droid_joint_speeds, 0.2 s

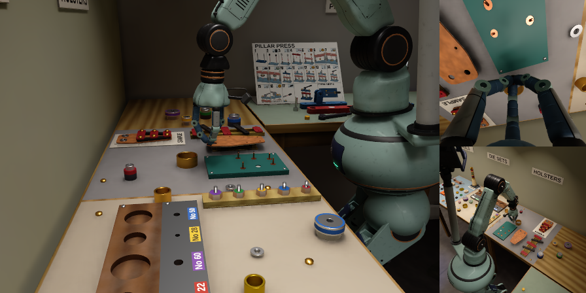R joints -22 25 112 -7 32 -30, 421 174 79, 6 1 -100, 54 84 4, 0, tips 0 -7 146, 8 4 146, -7 4 146. Torso joints 272. Base. Camera 271 1074 379, 13 -93 -33, -99 -13 0

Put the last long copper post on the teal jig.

[-0.26, -0.30, 0.64, -0.13, -0.24, 0.32, 1.00, 0.000, 0.000, 0.000, 0.000, 0.000, 0.000, 0.000, 0.000, 0.000, 0.000, 0.000, 0.000, 0.00]
